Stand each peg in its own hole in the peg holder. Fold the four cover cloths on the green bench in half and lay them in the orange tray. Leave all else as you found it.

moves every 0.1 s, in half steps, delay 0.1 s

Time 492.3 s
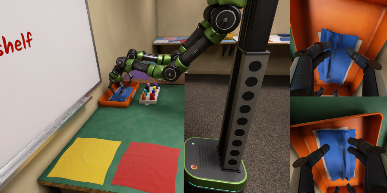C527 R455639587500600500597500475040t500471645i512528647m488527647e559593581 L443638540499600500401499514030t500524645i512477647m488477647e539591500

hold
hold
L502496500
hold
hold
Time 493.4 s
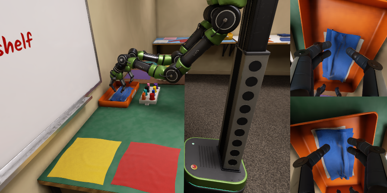C527 R458636586500600500597500474038t500472645i512527647m488527647e561595580 L447634538499600500401499514033t500526646i512475647m488476647e542593498

R536464478t500501500i500499500m500499500 L541480483500500498500t500501500i500499500m500498500
R529468482 L534484485t500501500i500499500m500499500
R522478487t500499501 L524488489
R513488493m500501500 L515494493
R507494496
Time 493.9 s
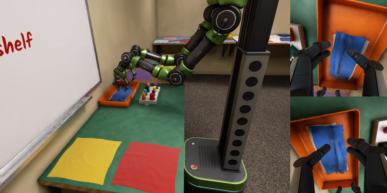C527 R463631582500600500596500473037t500473645i512527647m488526646e564597579 L453631536500600500401500514036t500527646i512474647m488474647e546597496

hold
hold
hold
B500502500
B500506500
L502498500 B500513500
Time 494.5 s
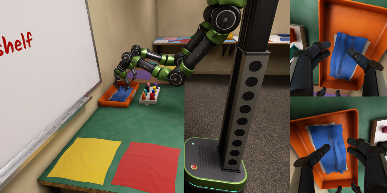C527 R463630582500600500596500473037t500473646i512527647m488527646e564597578 L454631535500600500401500514036t500527646i512474647m488474647e546597496

B500521500
B500529500
B500536500
B500542501
B501548501
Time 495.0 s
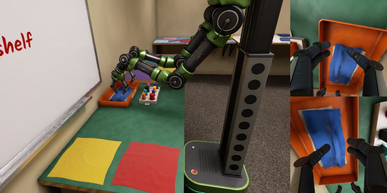C527 R461630569500600500596500473037t500473646i512527647m488527646e562597567 L451631522500600500401500514036t500527646i512474647m488474647e544597485

B501553500
B501559500
B500563500
B500568501
B500571501
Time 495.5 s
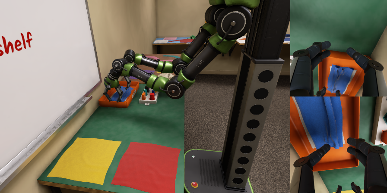C527 R454631540500600500596500473037t500473646i512527647m488527646e555597540 L444631494500600500401500514036t500527646i512474647m488474647e538597458

B500574501
B500575500
B501576500
B501577500
B501577501
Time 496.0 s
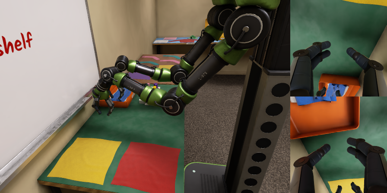C527 R446630502500600500596500473037t500473646i512527647m488527646e547597503 L436631456500600500401500513036t500527646i512474647m488474647e530597421

B500576501
B500574501
B500572500
B501569500
B501565500
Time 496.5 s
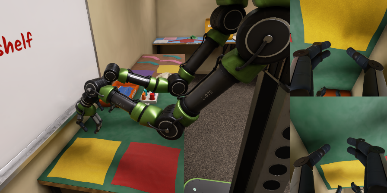C527 R438630464500600500596500473037t500473646i512527647m488527646e539597465 L429631418500600500401500513036t500527646i512474647m488474647e522597383

B500561501
B500556501
B500550501
B500544500
B500537500
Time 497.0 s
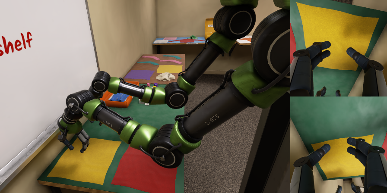C527 R432630435500600500596500473037t500473646i512527647m488527646e533597436 L422631389500600500401500513036t500527646i512474647m488474647e516597353

B501531500
B501523500
B500516500
B500509500
hold
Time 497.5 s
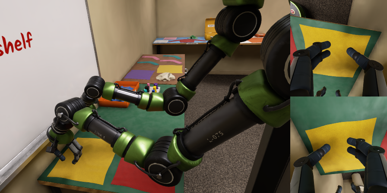C527 R429631423500600500596500473037t500473646i512527647m488527646e530597421 L419631377500600500401500513036t500527646i512474647m488474647e513597339

hold
hold
hold
hold
hold
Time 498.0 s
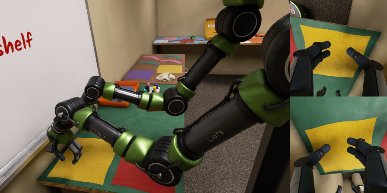C527 R429630423500600500596500473037t500473646i512527647m488527646e529597420 L419631377500600500401500513036t500527646i512474647m488474647e512597338

R504506501 L504506499
R505516503 L507516503t500501500i500499500m500499500
R507534507500498498500 L509534506500502498500
R510546508500496498500t500499500 L512546508500504498500
R510554510500496498500 L514554507
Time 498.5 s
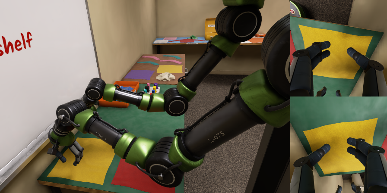C527 R429634424501600500597499474037t500472646i512527647m488527646e530598421 L420634377501600500401501513037t500528646i512474647m488473647e513598338

R510556508500496498500 L513556505500504498500
R509550506 L511550504
R507542503 L509544502
R504538501 L504538501
R504534499 L504534499
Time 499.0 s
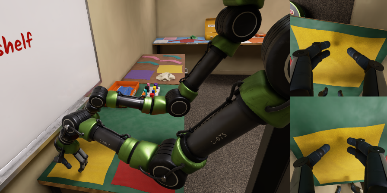C527 R431644425502600500597498476038t500472646i512527647m488527646e533599422 L422645378502600499401502516038t500528646i512473647m488473647e515599337

R504528499 L504528499
R504520499 L504520499
L502510500
R502504500
hold
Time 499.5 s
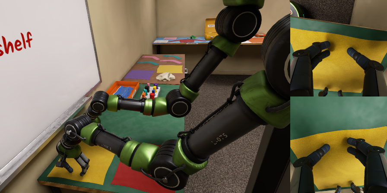C527 R431650425502600500597498476038t500472646i512527647m488527646e534600422 L422650378502600500401502516038t500528646i512473647m488473647e516600337

hold
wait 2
R502502500 L502502500
R502506500 L502506500
R502508500 L502508500
R502510500 L502508500
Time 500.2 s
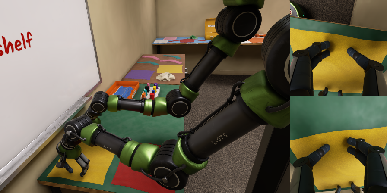C527 R431650425502600500597498476038t500472646i512527647m488527646e534600422 L422651378502600500401502515038t500528646i512473647m488473647e516600337

R502510500 L502508500
R504510499 L504508499
R504510499 L504510499
R504510499
hold
